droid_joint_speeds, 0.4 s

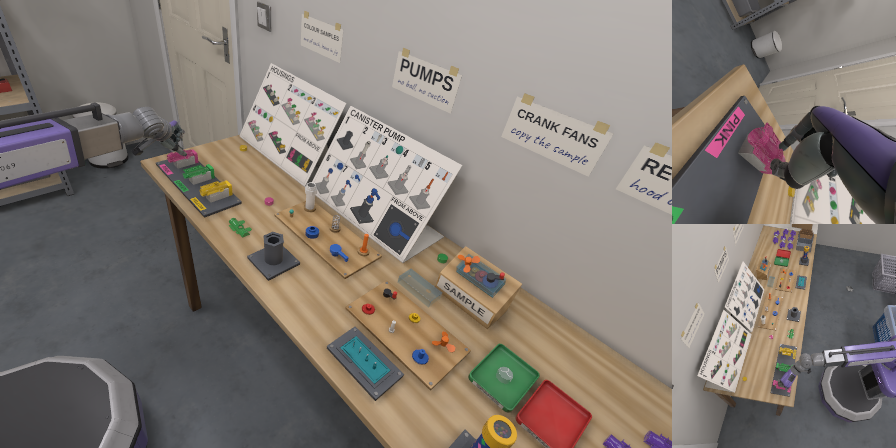R joints 2 84 83 35 -43 -94, 753 40 64, 52 -22 -82, 44 90 4, 0, tips 15 34 122, 16 64 123, 6 32 73, -8 29 66, -17 31 58. Torso joints 589. Base. Camera -7 -951 745, 69 35 -63, 52 -85 10

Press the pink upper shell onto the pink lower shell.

[0.00, 0.00, 0.000, 0.00, 0.00, 0.00, 0.85, -0.001, -0.029, 0.000, 0.000, 0.021, 0.003, 0.000, 0.005, 0.018, 0.000, 0.002, 0.019, -0.001, 0.000, 0.015, 0.000, 0.000, 0.000, 0.000]
